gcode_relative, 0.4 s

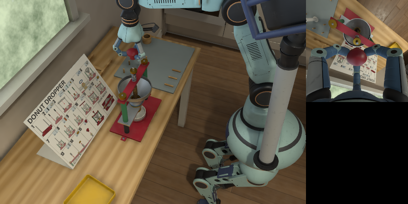R 480 96 378, 0 1 -100, -1 100 1, 37, tips 0 -27 132, 23 13 131, -22 12 131. Base. Camera 86 862 1120, 24 -60 -77, -93 -37 0

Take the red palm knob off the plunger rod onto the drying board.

G91 G1 X-0.1 Y-2.2 Z8.3 A0.0 B0.0 C0.0 S21.8
